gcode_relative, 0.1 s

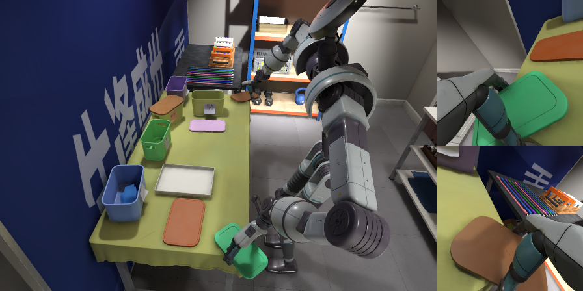R 331 -905 4, 7 5 -100, 71 -70 2, 119, tips 20 -24 148, 30 136 151, 6 133 153. L 326 448 5, 8 -4 -100, -70 -71 -2, 119, tips 21 20 149, 30 -136 151, 6 -133 152. Base. Camera 384 1137 1125, 6 -78 -63, -100 -9 2

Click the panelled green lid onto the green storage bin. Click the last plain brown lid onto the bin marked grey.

T1 M100 (index) 0.1 0.3 -1.0
T1 M100 (middle) 0.0 0.2 -1.1
